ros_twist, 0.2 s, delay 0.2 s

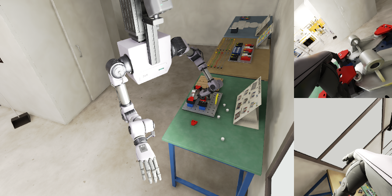R 535 -313 405, 51 -19 -84, 85 -7 53, 96, tips 15 -12 123, 26 105 124, 5 106 125, -16 106 122, -40 102 103. L 23 525 102, 0 0 -100, 78 62 0, 29, tips 15 -17 110, 24 -77 110, 5 -45 63, -12 -43 56, -28 -40 51. Base. Camera 938 -459 1152, -73 33 -60, 49 86 -13

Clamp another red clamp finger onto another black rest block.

right_twist: {linear: {x: 0.000, y: 0.000, z: 0.000}, angular: {x: 0.00, y: 0.00, z: 0.00}}
right_gripper: {position: 0.096}
right_thumb: {thumb_x: 0.000, thumb_y: 0.000, thumb_z: 0.000}
right_index: {index_x: 0.000, index_y: 0.000, index_z: 0.000}
right_middle: {middle_x: 0.000, middle_y: 0.000, middle_z: 0.000}
right_ring: {ring_x: 0.000, ring_y: 0.000, ring_z: 0.000}
right_little: {little_x: 0.000, little_y: 0.000, little_z: 0.000}
left_twist: {linear: {x: 0.002, y: -0.002, z: -0.052}, angular: {x: -0.04, y: 0.01, z: 0.08}}
left_gripper: {position: 0.014}
left_thumb: {thumb_x: 0.000, thumb_y: 0.000, thumb_z: 0.000}
left_index: {index_x: 0.000, index_y: 0.000, index_z: 0.000}
left_middle: {middle_x: 0.000, middle_y: 0.000, middle_z: 0.000}
left_ring: {ring_x: 0.000, ring_y: 0.000, ring_z: 0.000}
left_little: {little_x: 0.000, little_y: 0.000, little_z: 0.000}
cmd_vel: {linear: {x: 0.000, y: 0.000}, angular: {z: 0.00}}
